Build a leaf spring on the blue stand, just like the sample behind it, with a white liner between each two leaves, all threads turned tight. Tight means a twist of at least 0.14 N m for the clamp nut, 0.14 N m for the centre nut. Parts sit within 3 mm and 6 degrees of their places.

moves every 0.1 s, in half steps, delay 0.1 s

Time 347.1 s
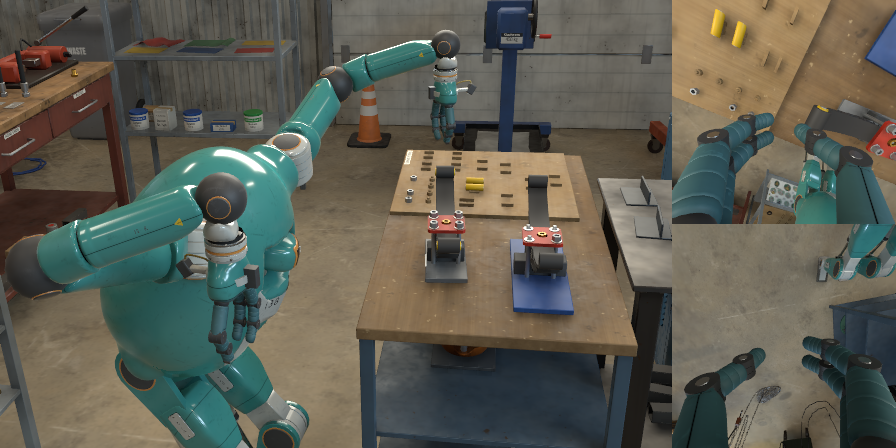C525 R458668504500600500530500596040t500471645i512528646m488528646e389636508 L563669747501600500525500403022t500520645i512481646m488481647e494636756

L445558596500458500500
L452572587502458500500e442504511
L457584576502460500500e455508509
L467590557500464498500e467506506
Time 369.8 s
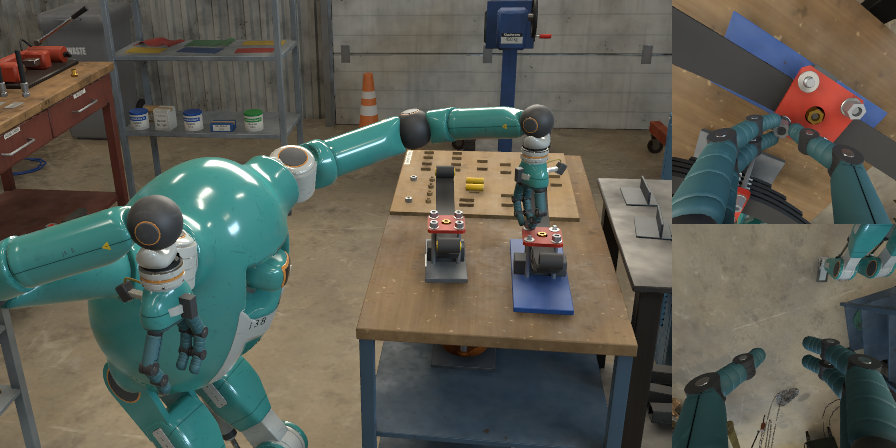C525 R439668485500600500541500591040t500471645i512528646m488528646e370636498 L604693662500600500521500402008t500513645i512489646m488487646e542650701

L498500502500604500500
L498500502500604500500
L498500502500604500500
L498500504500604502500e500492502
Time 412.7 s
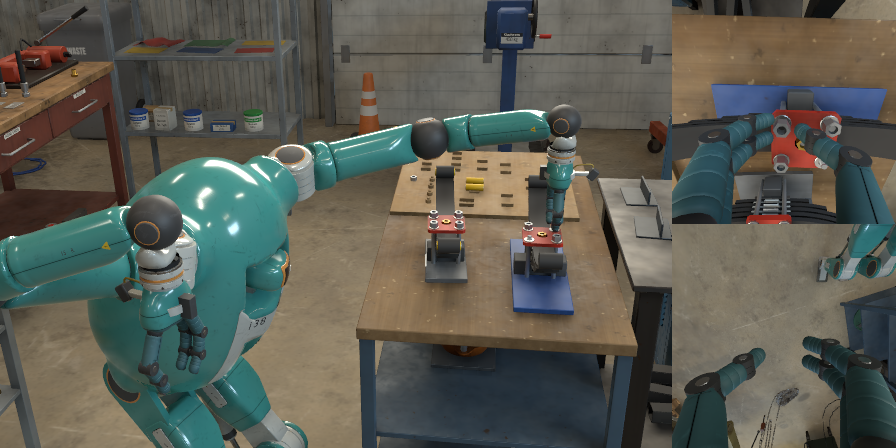C525 R439668485500600500541500591040t500471645i512528646m488528646e370636498 L618693660500600500491500400022t500520645i512481646m488481646e549650683

L502500502500388498500
L502500502500388498500
L502500502500390498500
L502500502500390498500
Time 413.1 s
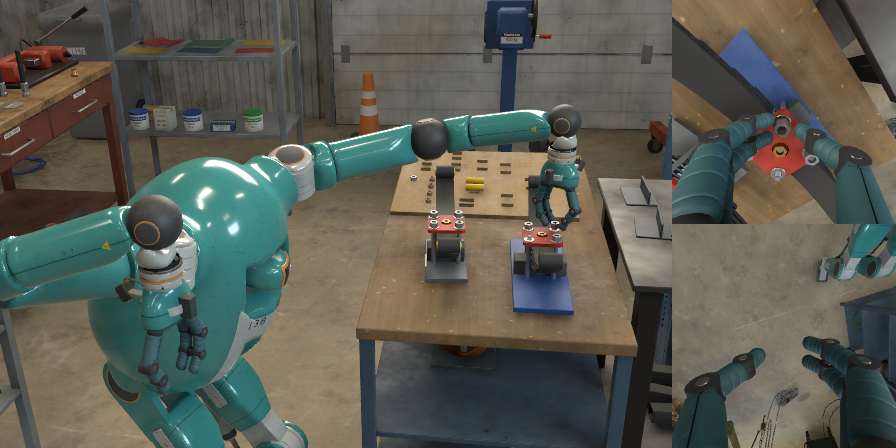C525 R439668485500600500541500591040t500471645i512528646m488528646e370636498 L618693660500600500568500427022t500520645i512481646m488481646e549651682

L500500502500388500500
L500502502500388500500
L500500502500388498500
L500500502500388498500
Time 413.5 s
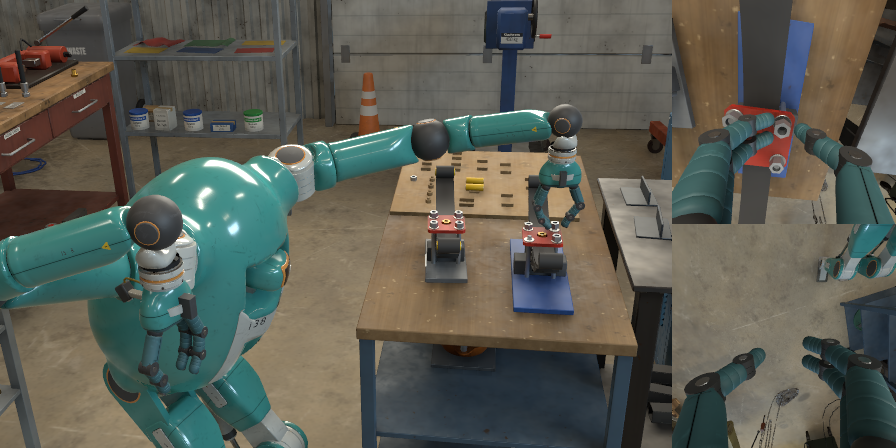C525 R439668485500600500541500591040t500471645i512528646m488528646e370636498 L619693660500600500600500502022t500520645i512481646m488481646e549651682

L498500502500388500500
L498500502500388500500
L498500502500388498500
L498500502500390498500
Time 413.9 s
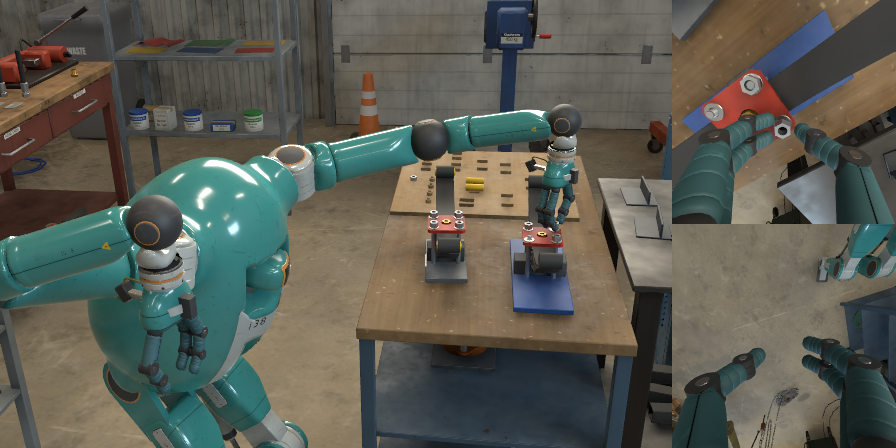C525 R439668485500600500541500591040t500471645i512528646m488528646e370636498 L618693661500600500565500576022t500520645i512481646m488481646e549651682

L498500500500390498500e500494504
L498500498500388500500
L498500500498388500500
L498500500498388498500
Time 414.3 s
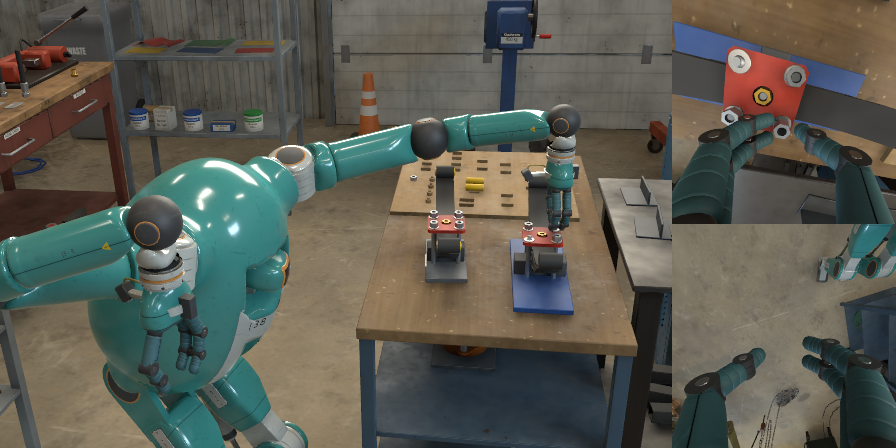C525 R439668485500600500541500591040t500471645i512528646m488528646e370636498 L618693661500600500487500599022t500520645i512481646m488481646e549651683

L498500500500388498500
L498500498500396500500
L500500498500436500500
L500502500500476500500
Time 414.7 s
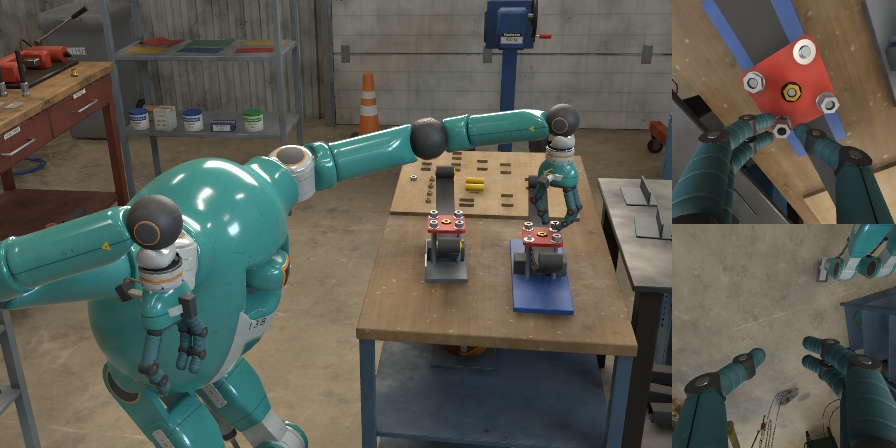C525 R439668485500600500541500591040t500471645i512528646m488528646e370636498 L618693661500600500421500562022t500520645i512481646m488481646e549651684

hold
hold
hold
L500500500500502500500t500495500i500504500m500504500
hold
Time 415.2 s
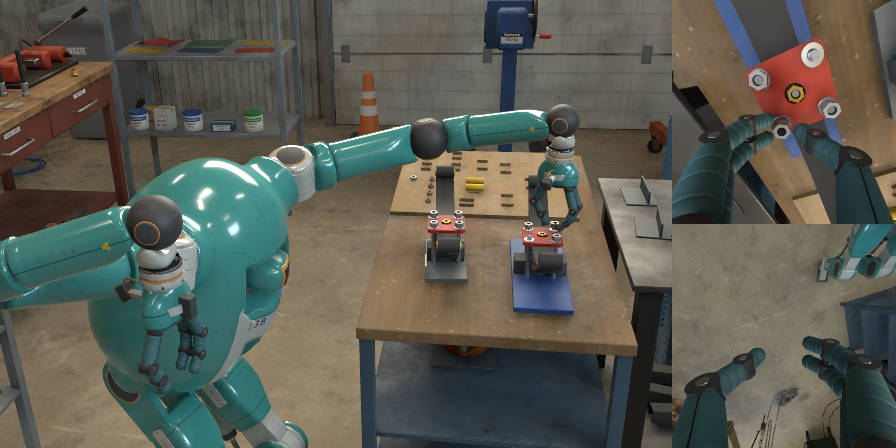C525 R439668485500600500541500591040t500471645i512528646m488528646e370636498 L618693661500600500419500558022t500520645i512482646m488481646e549651684

L500500500500502500500t500495500i500504500m500504500
Lt500495500i500505500m500504500
Lt500497500m500504500
Lt500501500i500505500m500499500
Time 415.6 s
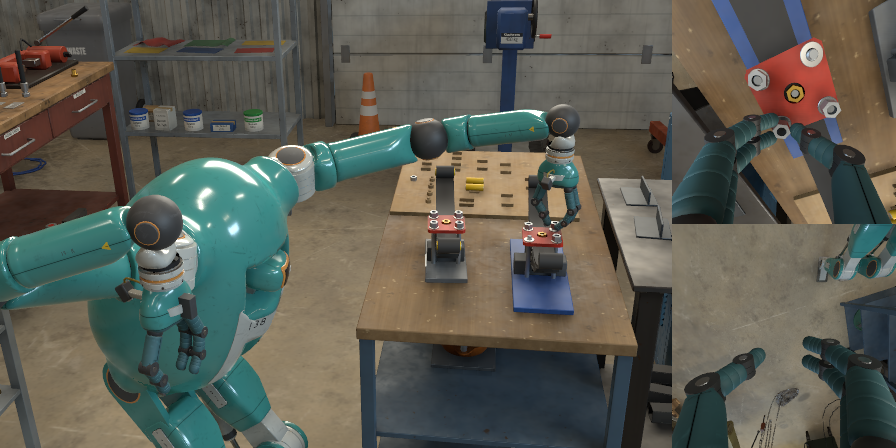C525 R439668485500600500541500591040t500471645i512528646m488528646e370636498 L617693661500600500420500559012t500515646i512487647m488485647e549651684

Lt500496498i500502499m500502499
L500500500500508500500t500490496i500505498m500506498
L500500502500544500500t500485494i500508496m500510496
L502500502500582500500t500488495i500507497m500508497
L502500502500600500500
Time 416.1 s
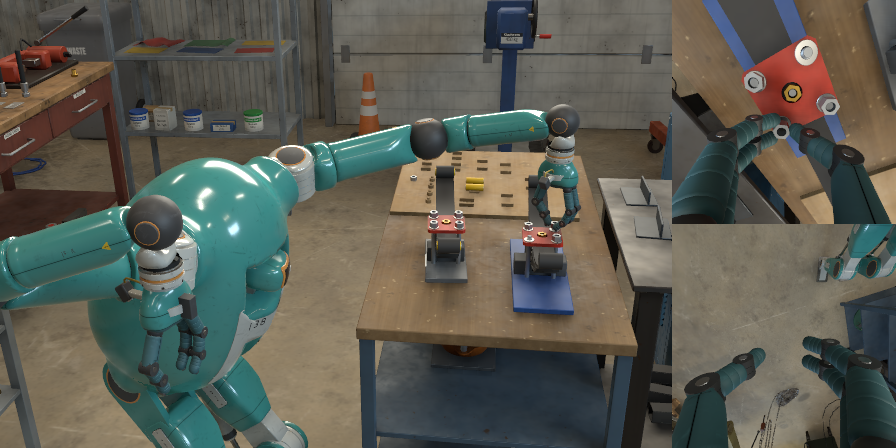C525 R439668485500600500541500591040t500471645i512528646m488528646e370636498 L617693661500600500429500570009t500513645i512488646m488486646e549651684

L504500500500604502500i500507497m500508497
L504500500500604502500t500487495i500508497m500510497
L502498498500604500500t500486494i500509496m500511496
L502498498500604500500i500510496
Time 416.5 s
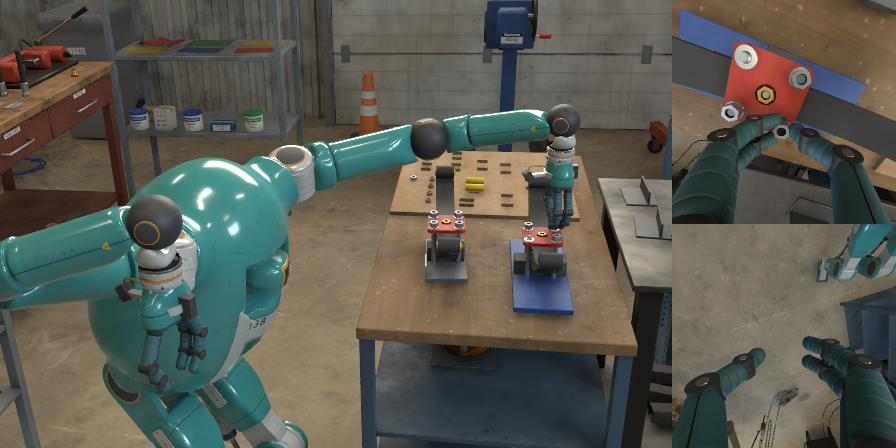C525 R439668485500600500541500591040t500471645i512528646m488528646e370636498 L618693661500600500497500600009t500513645i512489646m488486646e549651684

L502500498500604500500t500486493
L502500496500606500500
L502500496500606500500
L502498496500604502500
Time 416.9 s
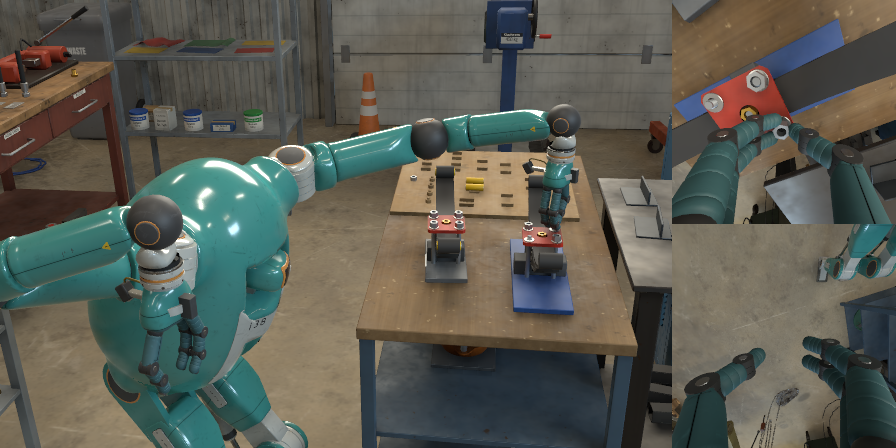C525 R439668485500600500541500591040t500471645i512528646m488528646e371636498 L618693661500600500569500573008t500513645i512489646m488486646e549651684

L500498496502604502500
L500498494500606500500
L500498496500606500500
L498498496500604500500
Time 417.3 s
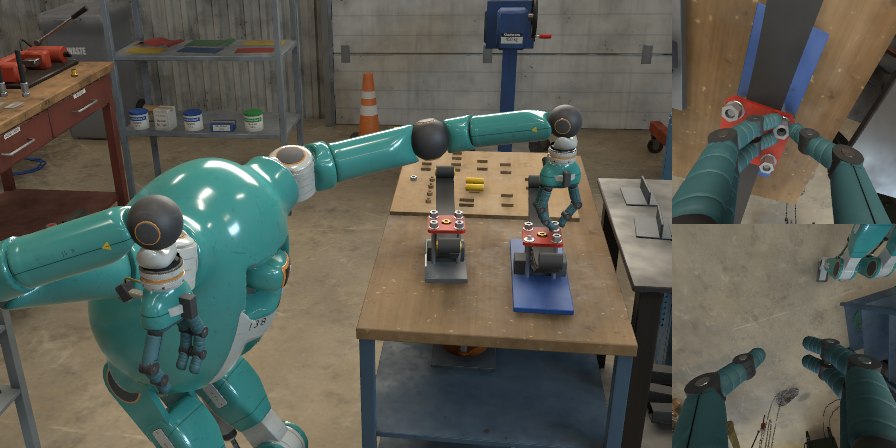C525 R439668485500600500541500591040t500471645i512528646m488528646e371636498 L619693661500600500600500502008t500513645i512489646m488486646e549651682

L498498496500604502500
L496498496500604502500
L496498496500604500500
L496498498500606500500
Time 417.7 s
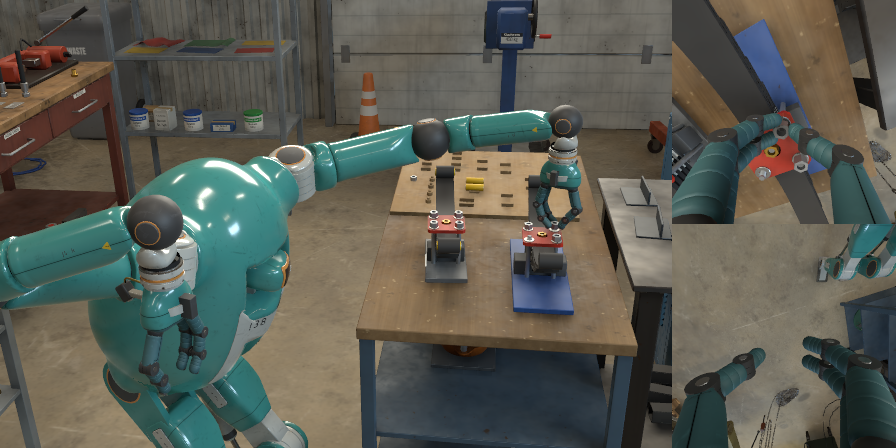C525 R439668485500600500541500591040t500471645i512528646m488528646e370636498 L619693660500600500573500431008t500513645i512489646m488486646e549651682

L496498498500606502500
L496498498500604502500
L496498500500604502500
L496498502500606500500
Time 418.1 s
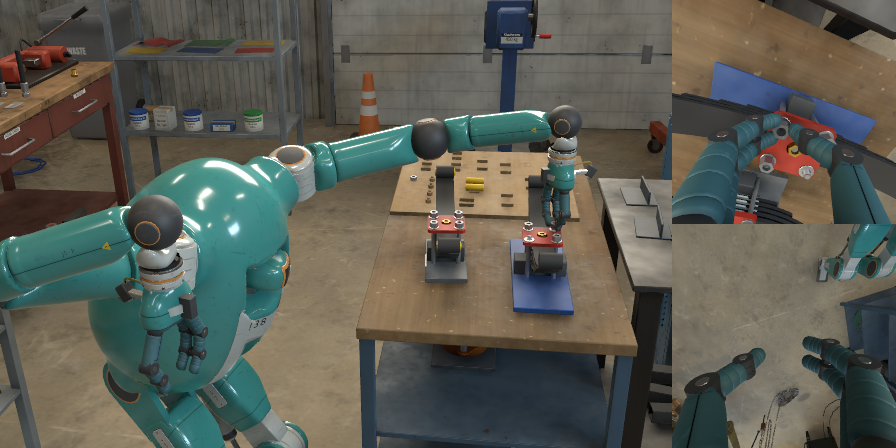C525 R439668485500600500541500591040t500471645i512528646m488528646e370636498 L618693660500600500503500400008t500512645i512489646m488486646e549651683

L496498502500604500500
L496498502500604502500t500486494m500512495
L496498502500604502500
L498498504500604502500
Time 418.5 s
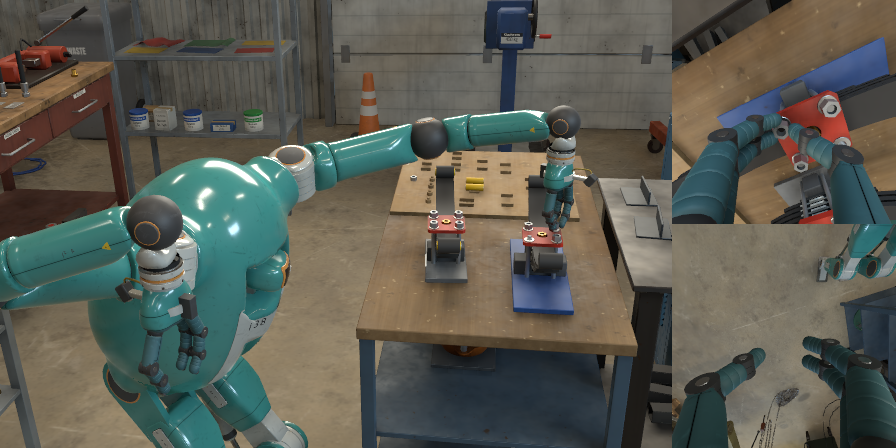C525 R439668485500600500541500591040t500471645i512528646m488528646e370636498 L618693660500600500431500428008t500512645i512489646m488486646e549651684

L498498504500604500500
L498498504500604500500
L500500504500598502500
L500500502500560502500
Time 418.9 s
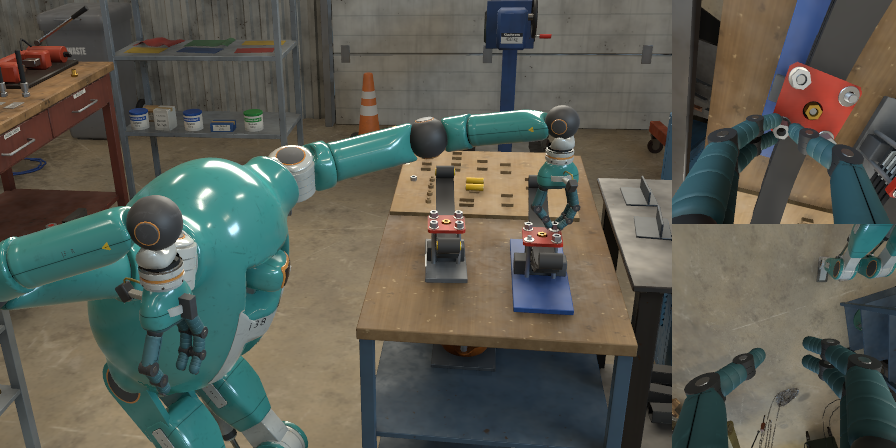C525 R439668485500600500541500591040t500471645i512528646m488528646e370636498 L617693660501600500400501498008t500513645i512489646m488486646e548651685

L500498502500522500500
hold
hold
L500498500500496500500t500490496i500507498m500509497
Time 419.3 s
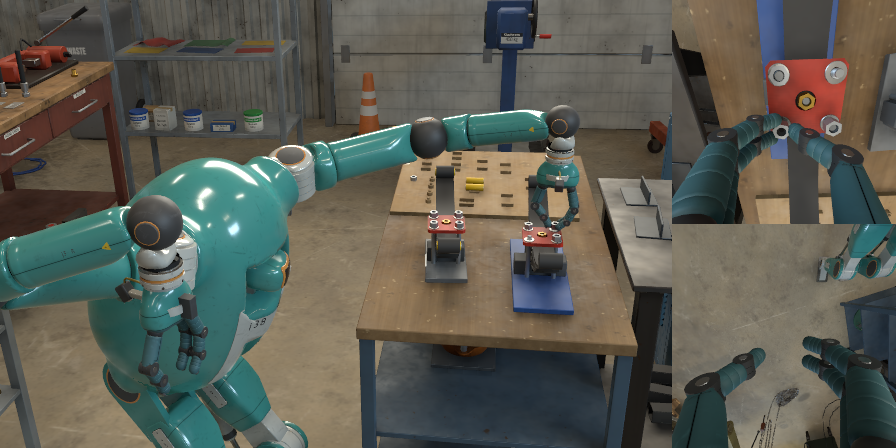C525 R439668485500600500541500591040t500471645i512528646m488528646e370636498 L617693660500600500403500525008t500513645i512489646m488486646e549651685

Lt500496499i500502499m500503499
L500498500500498500500t500501500i500499500m500499500
L500500502t500502500i500498500m500498500
Lt500503500i500497500m500497500
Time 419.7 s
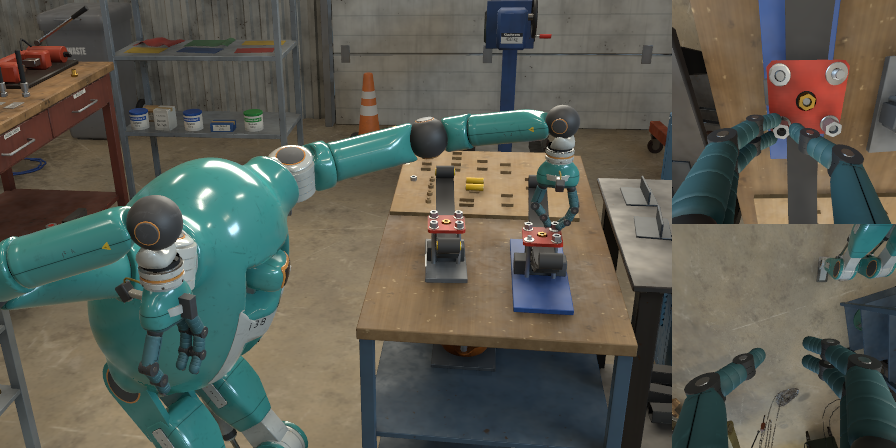C525 R439668485500600500541500591040t500471645i512528646m488528646e370636498 L617693660500600500403500524010t500514646i512488646m488485647e549650684

L500500500500490500500t500504500i500496500m500496500
L500500498500450500500m500498500
L500500498500408500500
L500500498500388498500i500497500
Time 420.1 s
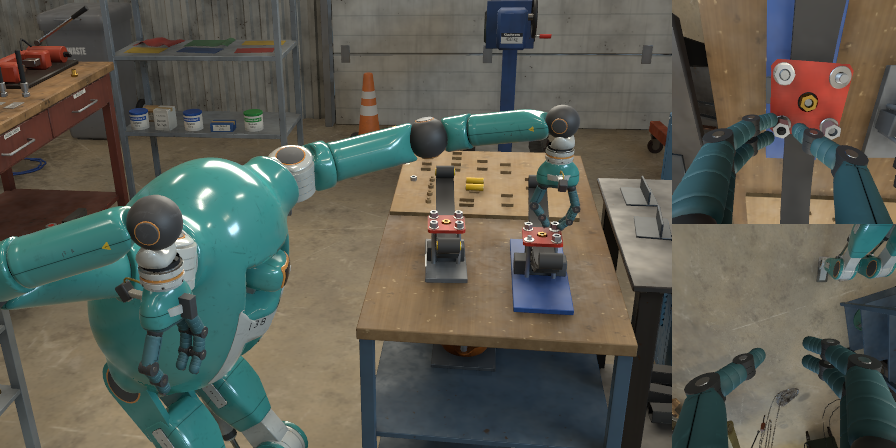C525 R439668485500600500541500591040t500471645i512528646m488528646e371636498 L617693660500600500400500508018t500518646i512485646m488482647e549651684

L502500498500384498500t500501500
L502500498500382500500
L502500496500382500500
L502500498500384498500
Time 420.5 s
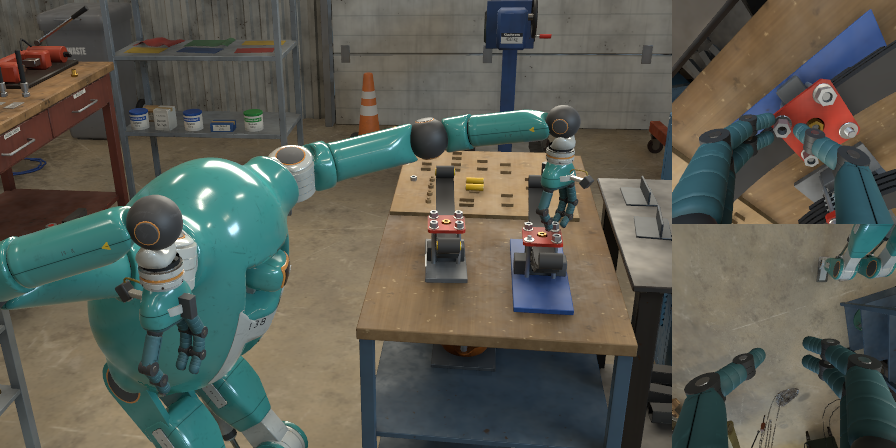C525 R439668485500600500541500591040t500471645i512528646m488528646e370636498 L618693660500600500429500429020t500519646i512482646m488482647e549651684

L502500498500384498500
L502500500500382498500
L502500500500384500500
L502500500500384500500
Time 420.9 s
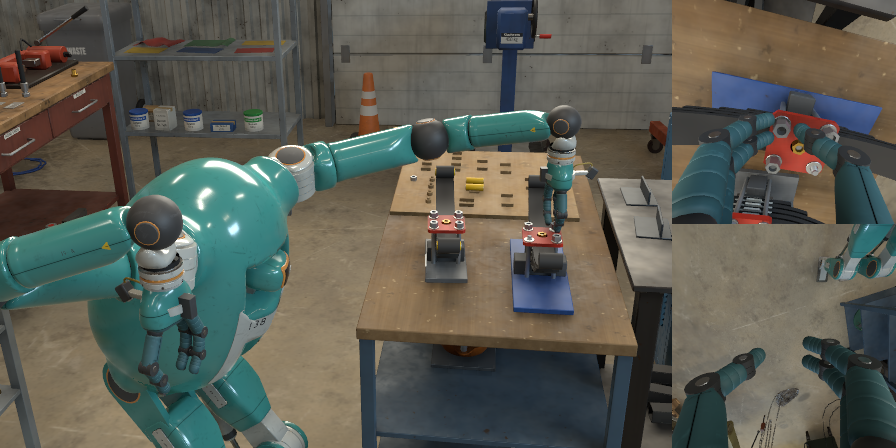C525 R439668485500600500541500591040t500471645i512528646m488528646e370636498 L618693660500600500510500400021t500519646i512482646m488482647e549651683

L502500500500384498500
L500500502500382498500
L500500504500382500500
L500500504500384500500
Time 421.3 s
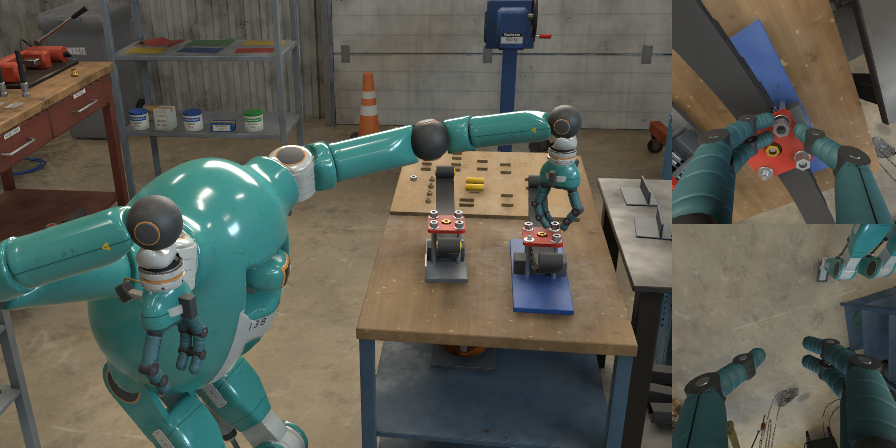C525 R439668485500600500541500591040t500471645i512528646m488528646e370636498 L618693660501600500583500444021t500519646i512482646m488482647e549651683

L500500502500384498500
L500500502500382498500
L500500502500382500500e500494498
L498500502500384500500
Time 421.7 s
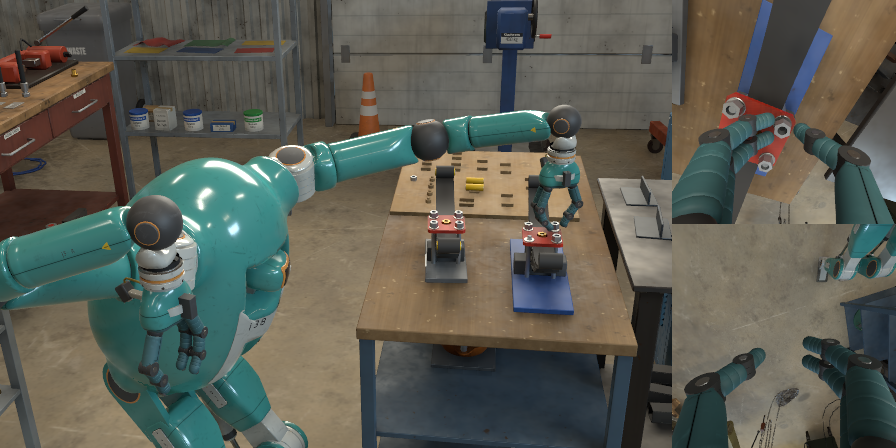C525 R439668485500600500541500591040t500471645i512528646m488528646e370636498 L619693660501600500596499528021t500519646i512482646m488482647e549651683

L498500502500384498500
L498500500500384498500
L498500500500382500500
L498500500500382500500
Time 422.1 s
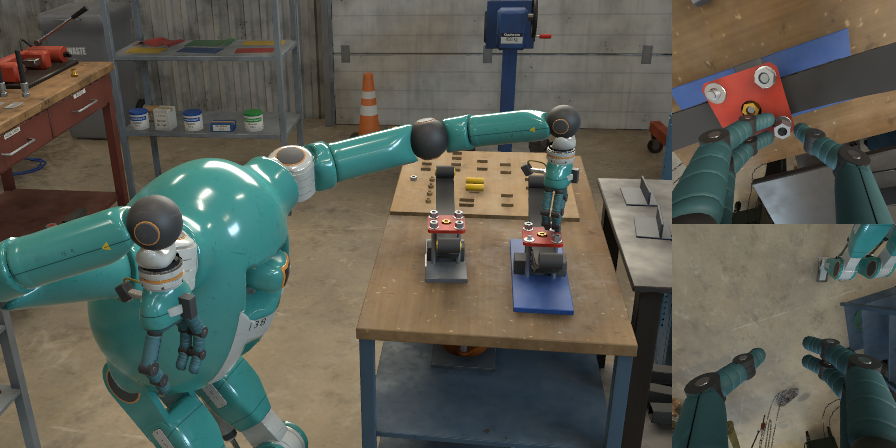C525 R439668485500600500541500591040t500471645i512528646m488528646e371636498 L618693661501600500540499592021t500519646i512482646m488482647e549651684

L498500500500382498500
L498500500500384498500
L498500500500392498500
L498500500500432500500
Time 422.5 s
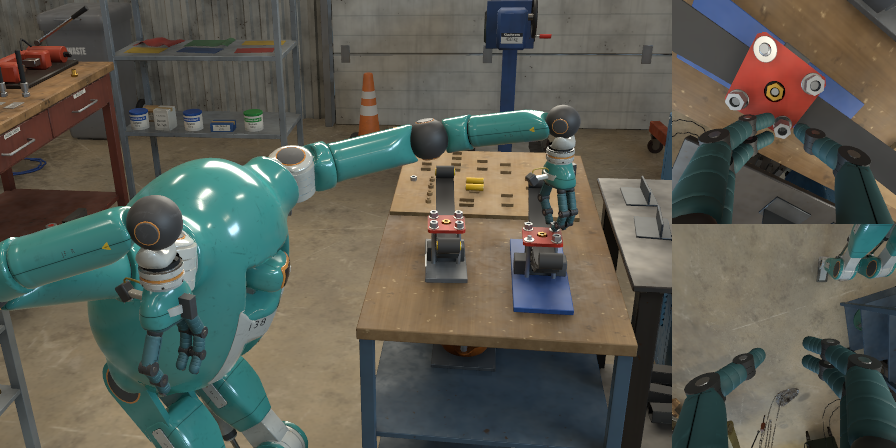C525 R439668485500600500541500591040t500471645i512528646m488528646e371636498 L618693661500600501454500589021t500519646i512482646m488482647e549651684

L500500500500476500500
L500500500498496500500
hold
L500500500500500500500
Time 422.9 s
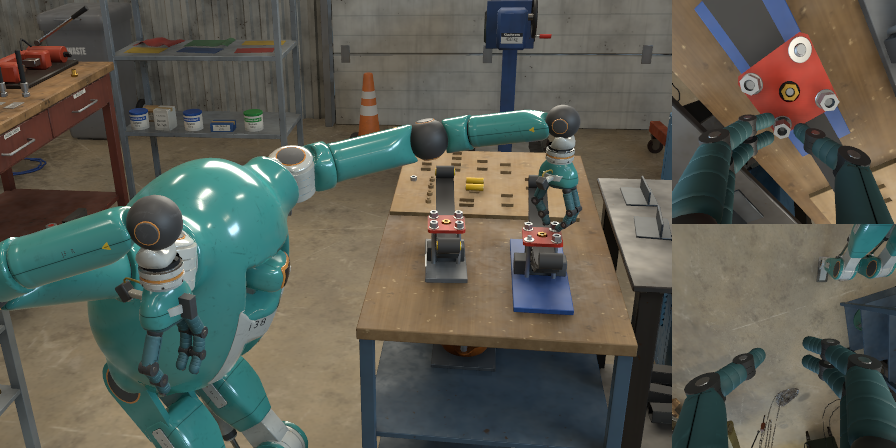C525 R439668485500600500541500591040t500471645i512528646m488528646e371636498 L618693661500600500430500571021t500519646i512482646m488482647e549651684

hold
L500500500500502500500t500495500i500504500m500504500
L500500502500516500500t500494500m500505500
L500500502500528500500t500494500i500504500m500505500
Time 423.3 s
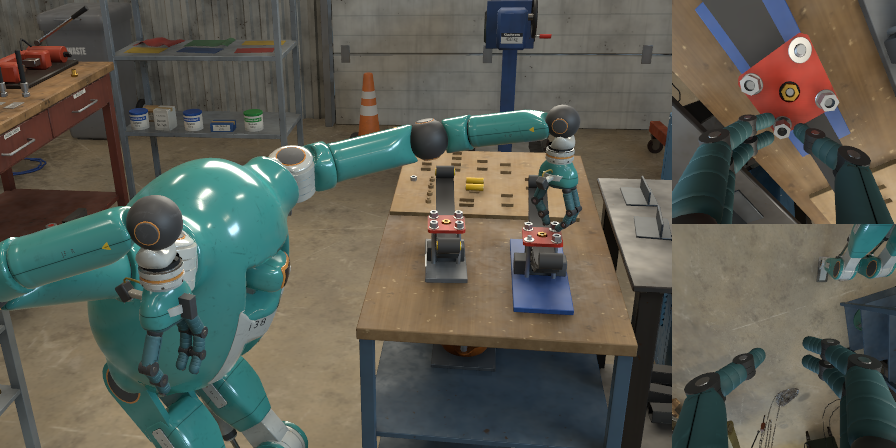C525 R439668485500600500541500591040t500471645i512528646m488528646e371636498 L618693661500600500430500571019t500518646i512482646m488482647e549651684

L500500500500520500500t500494500i500505500m500505500
Lt500499500m500501500
L500500500500502500500i500505500
Li500505500
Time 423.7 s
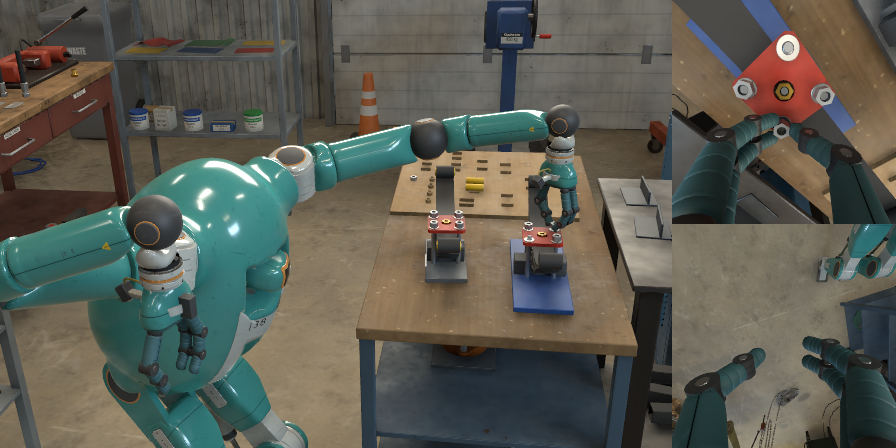C525 R439668485500600500541500591040t500471645i512528646m488528646e371636498 L618693661500600500440500580010t500513646i512487647m488486647e549651684

Li500506499
L500502500500506500500i500506499
L502502500500544500500i500507499
L502500502500584502500t500494498i500504499m500504499
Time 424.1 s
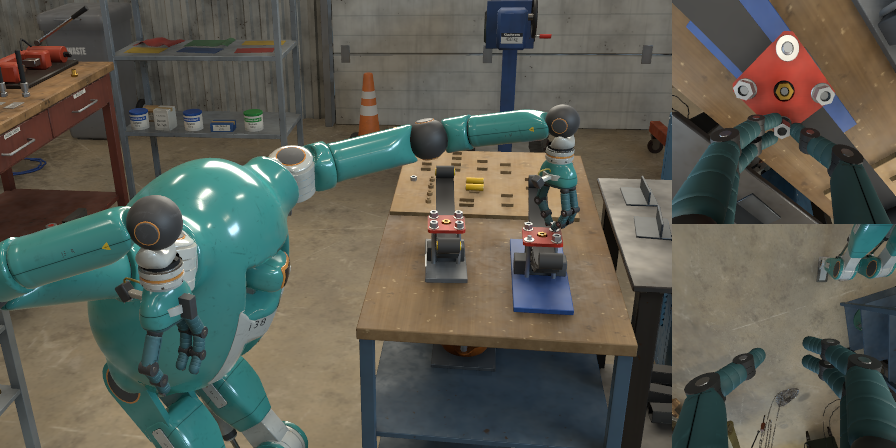C525 R439668485500600500541500591040t500471645i512528646m488528646e371636498 L618693661500600500442500581010t500514646i512490647m488486647e549651684

L502500502500602502500t500488495i500507496m500508497
L502502502500606500500t500483492i500511494m500512495
L502500500500606500500i500512494m500512495
L502500498502606500500
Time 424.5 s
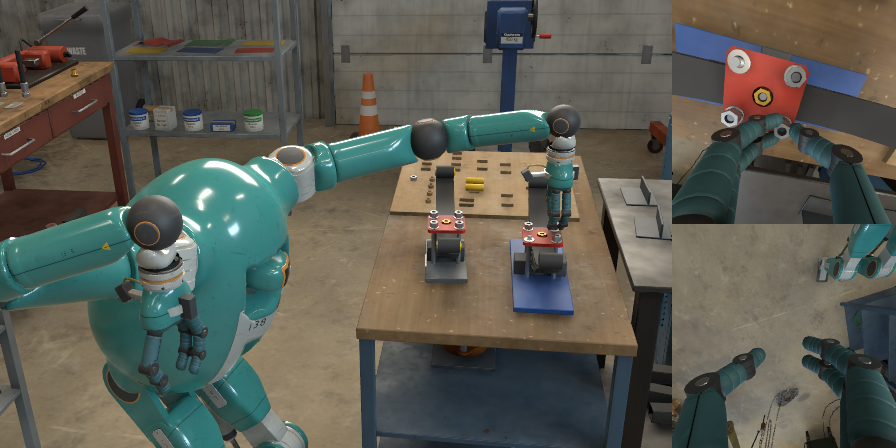C525 R439668485500600500541500591040t500471645i512528646m488528646e371636498 L618693661500600500508500600007t500513645i512491647m488488646e549651684

L502500498502606500500i500512495
L502498498500606502500
L502500496500606502500
L500500496500606500500
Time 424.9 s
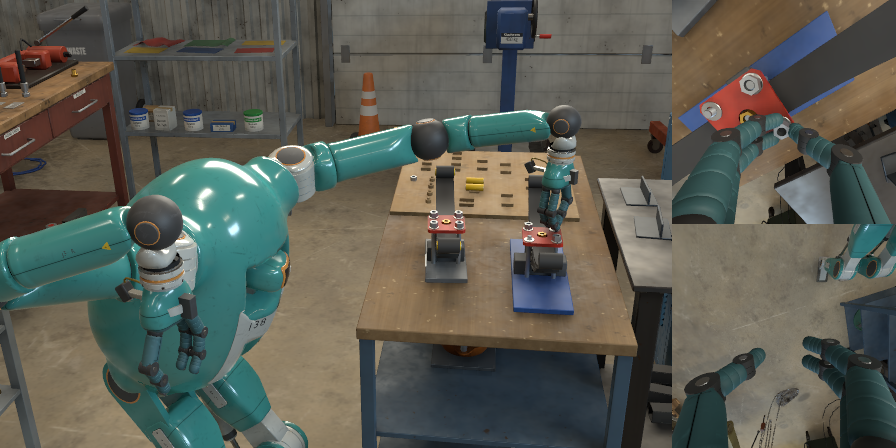C525 R439668485500600500541500591040t500471645i512528646m488528646e371636498 L618693661500600500577500564006t500512645i512491647m488488646e549651683

L500498496500606500500
L500500496500606502500
L500500496500608502500
L498498496500608500500
